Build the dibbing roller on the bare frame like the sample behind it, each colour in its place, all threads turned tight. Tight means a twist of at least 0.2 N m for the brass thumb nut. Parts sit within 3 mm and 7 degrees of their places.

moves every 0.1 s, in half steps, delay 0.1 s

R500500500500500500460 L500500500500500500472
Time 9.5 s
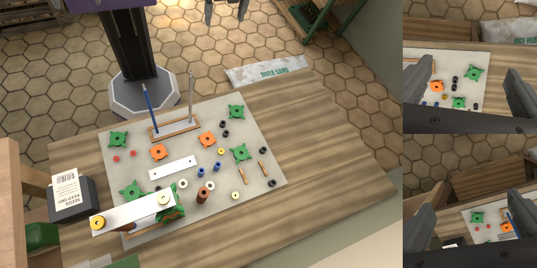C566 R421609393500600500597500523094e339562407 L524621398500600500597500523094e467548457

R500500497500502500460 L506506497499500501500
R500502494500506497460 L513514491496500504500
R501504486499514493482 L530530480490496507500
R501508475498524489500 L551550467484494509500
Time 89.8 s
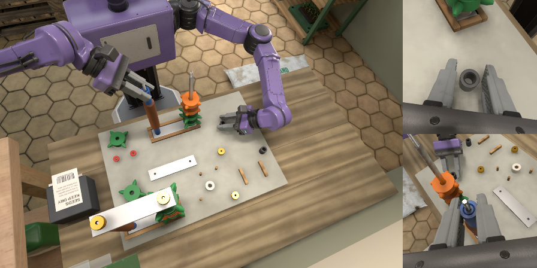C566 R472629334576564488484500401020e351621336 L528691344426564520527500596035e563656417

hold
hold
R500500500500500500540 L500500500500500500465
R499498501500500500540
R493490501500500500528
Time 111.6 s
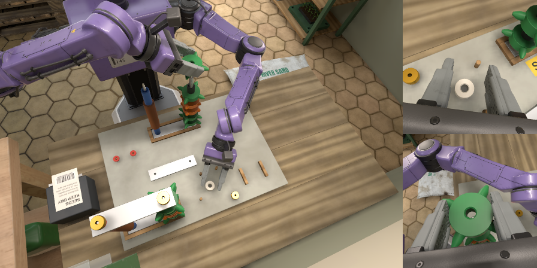C566 R502611347572564527535500406053e386611333 L516677281480564426404500526043e554655401

R502520496500530500500 L500516500
R500530497500528500500 L501532501
R499534499 L501546501e499528501
R499536501500506500500 L501556501
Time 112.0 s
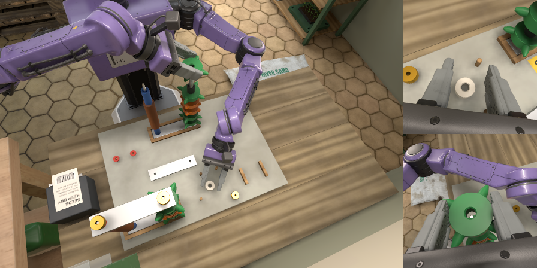C566 R502615347575564518523500403053e384610333 L516680281480564426404500526043e554656401

R500536500 L500560500
R500530500 L500548500
R499524501 L499534501
R500528500
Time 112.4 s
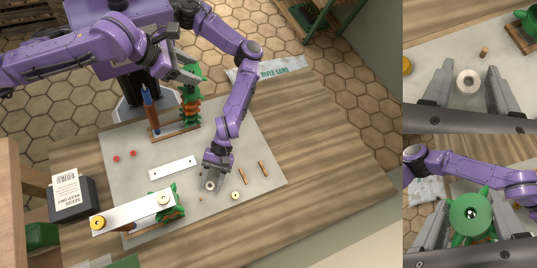C566 R502620346575564516522500402053e382611332 L516690281480564426404500526043e554661401

R500536500 L500508500
R500544500
R500546500
R500538500
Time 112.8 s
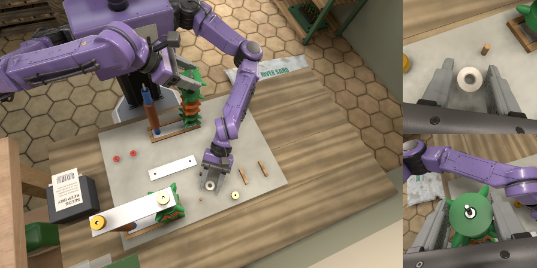C566 R502626346575564516522500402053e381613331 L516691281480564426404500526043e554662402

R500526500
hold
R499506501
hold
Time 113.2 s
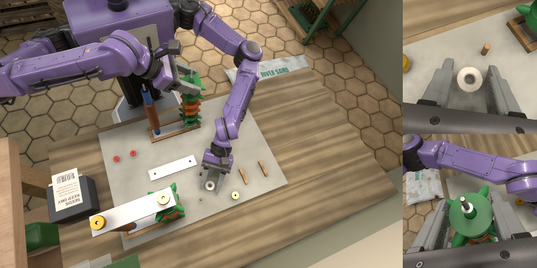C566 R502631346575564517522500402053e380615330 L516691281480564426404500526043e554662402

hold
hold
R500498500500500500512 L500500500500500500460
R499498499 L500500500500500500460
R493490498 L500500500500500500469
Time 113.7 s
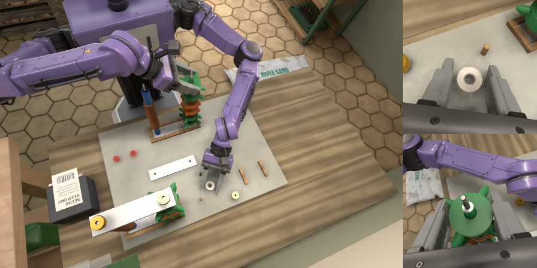C566 R502631346575564517522500402059e380615330 L516691281480564426404500526031e554662402

R485478495 L500498500
R469462487501502501500 L500486500
R456450473500506506500 L500468503
R441452443498514513500 L495436510500502500500
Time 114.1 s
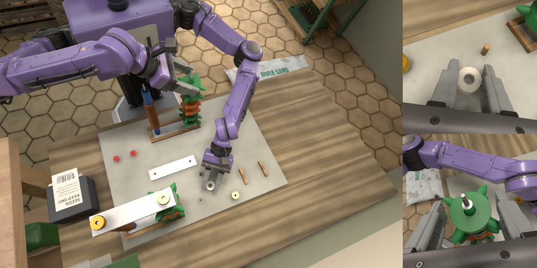C566 R500628346575564516521500402065e378615330 L516691281480564426404500526031e554661402

R434462411496522520500 L491408522500506500500
R434480387496530525500 L486386540500510500500
R435494380497534530500 L482378555500514500500
R435514386500538533500 L480374567500514500500
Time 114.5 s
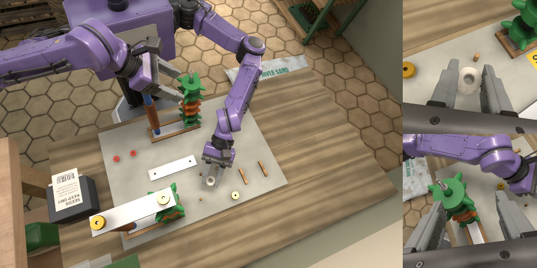C566 R490621333570571508511500401065e373611333 L515678284478564426404500529031e556656403

R433530398502538534500 L480376576500514500500e523454536
R430550415502538534500 L483376581500512500500e520454536
R423564432502536534500 L484378583501512499500e517454536
R417580449504536534500 L485378584501512499500e516454537
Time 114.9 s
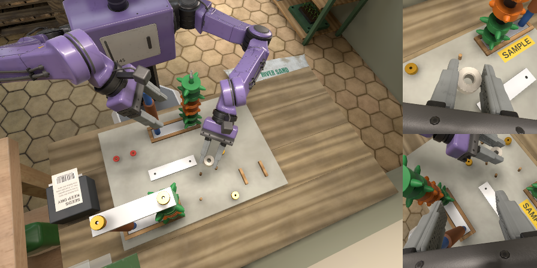C566 R479625316556582495490501400065e371608336 L512657296473564428407500536031e559648409

R414592463507534534500 L487378586503512500500
R410604477510534534500 L488380587501510501500
R411612487510534534500 L488380587501510501500
R410616494511534533500 L487382589500510500500
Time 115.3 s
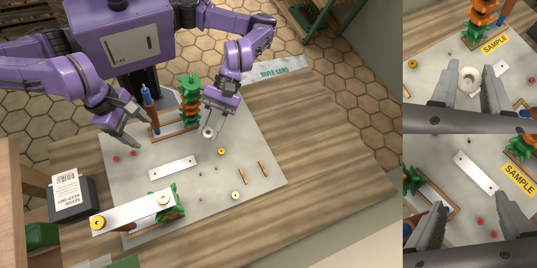C566 R465639308538592489470501404065e366608337 L510637310468564430409500541031e562640415

R409616499514532533500 L484384591500512500500
R409616502516532532500 L476392598500516500500
R411616504517532530500 L468404601500520500500
R416610504517530528500 L458432599500524500500
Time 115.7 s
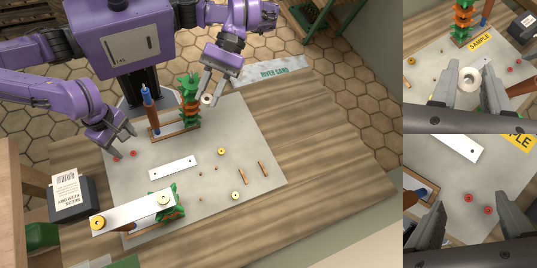C566 R451659307518598491453500412065e360612336 L507618325464564432412500547031e562632421

R425598504516526523500 L453464590501528499500
R442576505512520519500 L455492569503526500500
R459552503509514513500 L464508550503520500500
R477528502 L479510527501512501500
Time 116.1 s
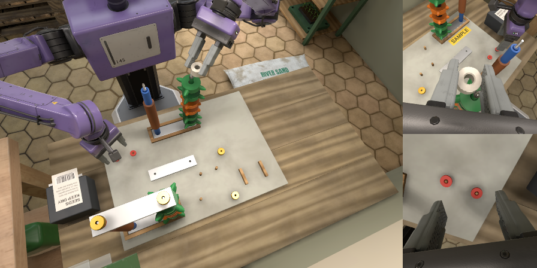C566 R438675308504600498439500420065e356616336 L500610340455564438419501559031e563629425

R490512501503504503500 L490506512
R497504500
hold
hold
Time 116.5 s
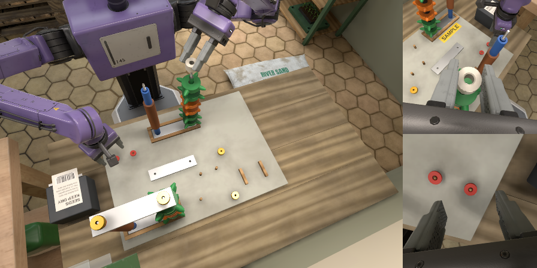C566 R435679308500600500437500423065e355617335 L497611344452564441422500563031e564630426

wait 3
R500500500e501490499 Le501502499
Re501486499 L500502500e504498502
Re502480496 Le507494505
Re502480493 Le507488510
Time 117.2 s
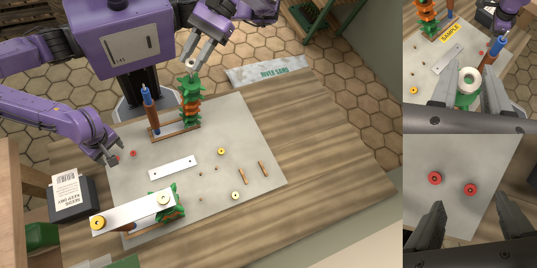C566 R435679308500600500437500423065e356616335 L497611343452564441422500563031e564630426

R500502500e500476492 Le509484513
Re502474490 Le509480516
Re502472490 Le509478516
Re502470490 Le509476519
